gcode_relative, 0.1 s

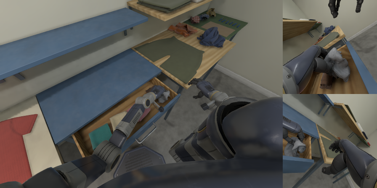R 372 -454 892, 47 -1 -89, 89 0 47, 72, tips 15 3 124, 21 90 125, 4 91 125, -12 91 121, -28 93 108. L 463 -299 787, 25 -41 -88, -46 75 -48, 4, tips 24 -46 121, 21 -68 126, 3 -62 125, -13 -60 122, -28 -61 109. Base. Head -18 56. Camera 100 -24 1431, 53 -17 -83, -31 -95 0

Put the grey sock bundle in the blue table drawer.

T1 G91 G1 X0.0 Y0.0 Z0.0 A0.0 B0.0 C0.0 S72.4
T2 G91 G1 X-2.7 Y4.5 Z-5.9 A0.6 B0.1 C0.0 S0.0
